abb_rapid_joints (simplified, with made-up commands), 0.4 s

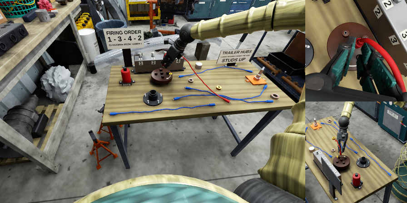R joints 131 49 35 98 -63 -37 -4, 853 -334 152, 41 27 -87, 56 -83 0, 15. Torso joints 569. Base. Camera 127 -24 618, 66 -20 -72, -29 -96 0
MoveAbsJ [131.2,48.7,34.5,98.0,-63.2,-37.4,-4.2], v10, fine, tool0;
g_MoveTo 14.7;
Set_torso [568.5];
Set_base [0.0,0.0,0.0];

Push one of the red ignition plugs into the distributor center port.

MoveAbsJ [129.6,48.6,34.8,98.0,-64.5,-36.2,-3.3], v50, fine, tool0;
g_MoveTo 0.3;
